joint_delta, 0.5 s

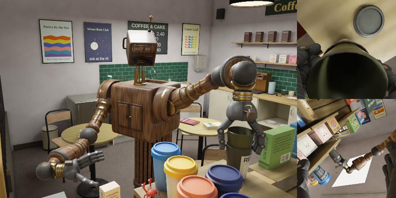R joints 52 -17 36 -97 110 25, 561 148 1190, -55 83 5, -74 -52 41, 126, tips 0 -76 145, 23 74 147, 0 74 147, -23 74 147. L joints -11 125 61 -55 87 -87, 472 705 1413, 14 7 -99, 44 -90 0, 87, tips 0 53 145, 23 -51 147, 0 -52 147, -23 -51 146. Torso joints 885. Camera 1221 856 1726, -81 -54 -22, -56 83 1

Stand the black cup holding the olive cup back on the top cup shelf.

R500500499500500499500t500499500i500500500m500499500r500500500 L469548423555540457539t500522501i500479500m500479500r500479501
